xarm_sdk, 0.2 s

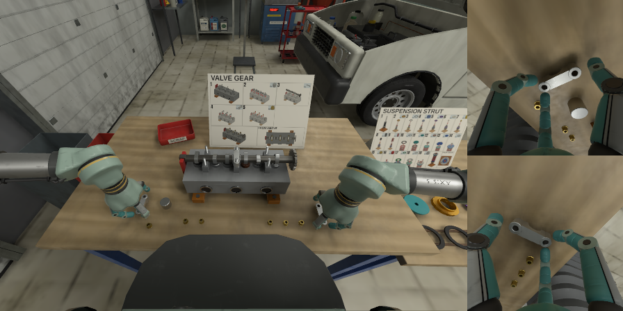R 317 -282 874, 0 -2 -100, -100 1 0, 67, tips 0 -79 146, 20 12 147, -19 11 147. L 352 307 873, 0 2 -100, 100 -1 0, 67, tips 0 79 146, 20 -11 146, -20 -11 147. Base. Head 0 48. Camera 104 0 1415, 67 0 -74, 0 -100 0
right.set_servo_cartesian([316.6, -281.5, 873.5, 179.8, -1.1, -90.8])
right.set_gripper_position(399)
right.move_thumb(0.0, -78.7, 146.5)
right.move_index(19.6, 11.7, 147.1)
right.move_middle(-19.4, 11.4, 147.0)
left.set_servo_cartesian([352.0, 307.4, 872.7, 180.0, -1.0, 89.5])
left.set_gripper_position(401)
left.move_thumb(0.0, 79.1, 146.3)
left.move_index(19.8, -11.2, 146.2)
left.move_middle(-19.7, -11.3, 146.5)
base.move(0.0, 0.0, 0.0)
head.move(-0.1, 47.9)

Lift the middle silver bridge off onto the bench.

right.set_servo_cartesian([317.6, -281.5, 898.4, 179.7, -1.1, -89.3])
right.set_gripper_position(400)
right.move_thumb(0.0, -79.4, 146.8)
right.move_index(19.2, 11.6, 147.0)
right.move_middle(-19.7, 11.6, 147.0)
left.set_servo_cartesian([352.1, 305.5, 901.5, 179.9, -1.0, 89.5])
left.set_gripper_position(402)
left.move_thumb(0.0, 79.3, 146.2)
left.move_index(20.3, -11.6, 146.6)
left.move_middle(-19.6, -11.1, 146.4)
base.move(0.1, 0.0, 0.0)
head.move(-0.2, 47.8)
